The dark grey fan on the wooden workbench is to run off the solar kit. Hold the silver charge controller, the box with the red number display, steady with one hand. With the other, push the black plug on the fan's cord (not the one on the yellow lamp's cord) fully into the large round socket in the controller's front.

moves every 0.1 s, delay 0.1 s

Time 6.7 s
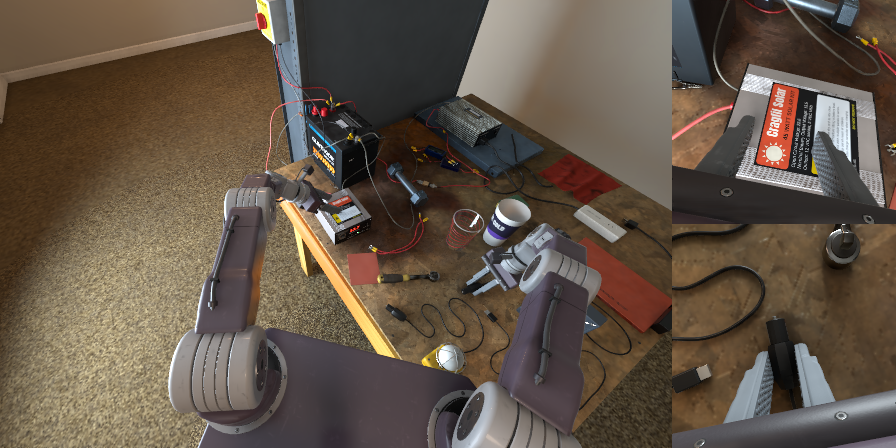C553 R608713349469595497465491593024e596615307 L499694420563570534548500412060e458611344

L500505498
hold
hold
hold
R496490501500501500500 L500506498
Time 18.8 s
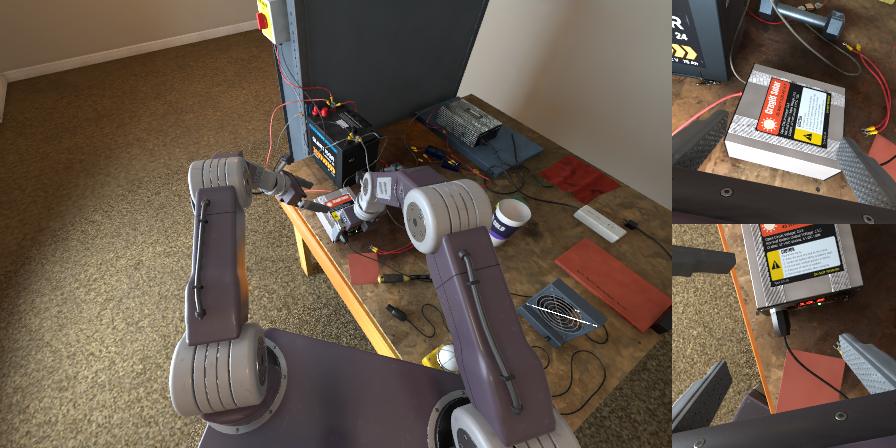C553 R513678381483595526589503546110e537576312 L487677413563569534548499412110e451590340

hold
hold
hold
hold
R501499498
hold
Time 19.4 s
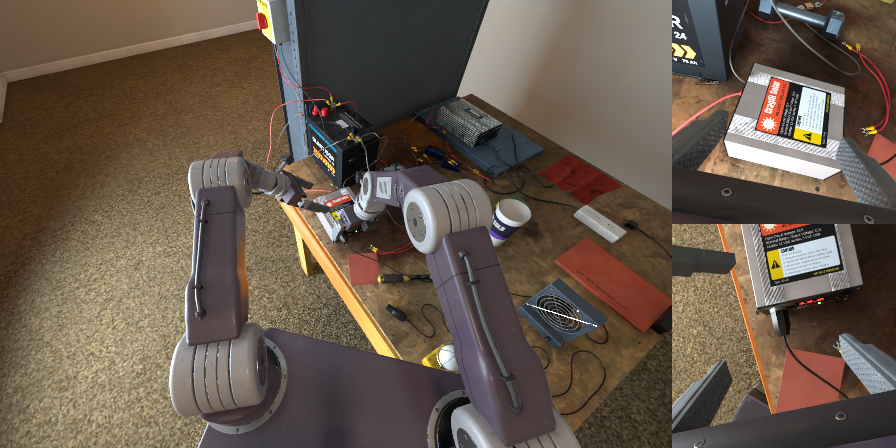C553 R513678380483595525589503546110e537576312 L487678413563570534548499412110e451590340

L501500498
hold
hold
L501499499
hold
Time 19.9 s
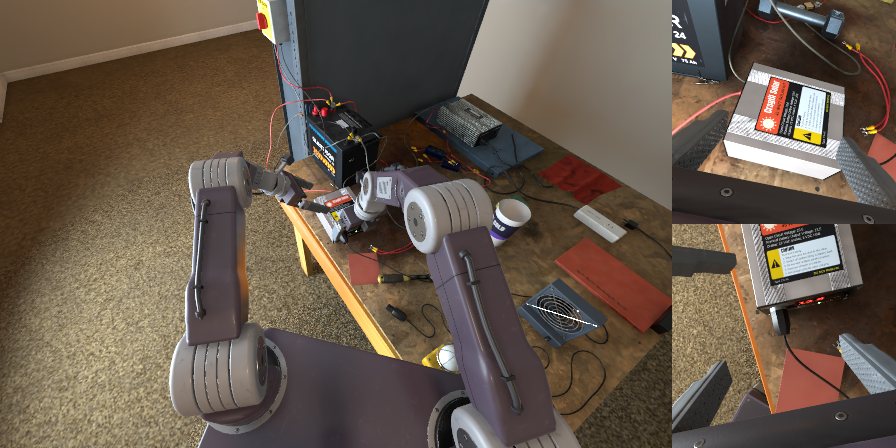C553 R513678380483595526589503546110e537576312 L487678413563570534548499412110e451590340

hold
hold
hold
hold
hold
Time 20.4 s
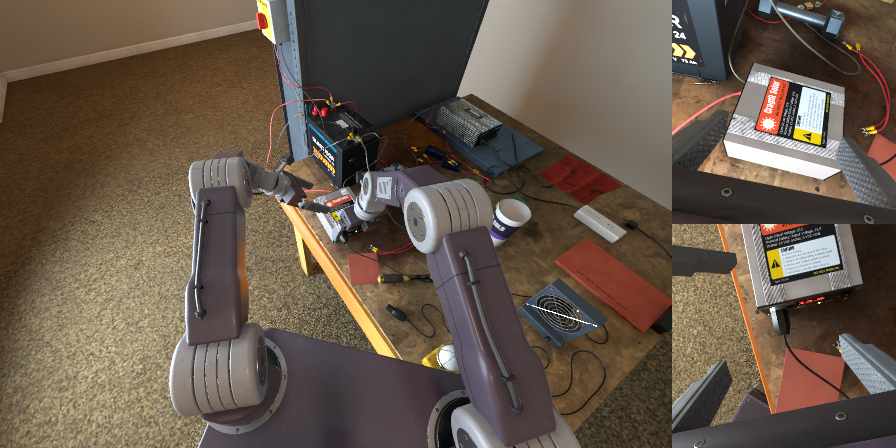C553 R513678380483595526589503546110e537576312 L487678413563570534548499412110e451590340

done
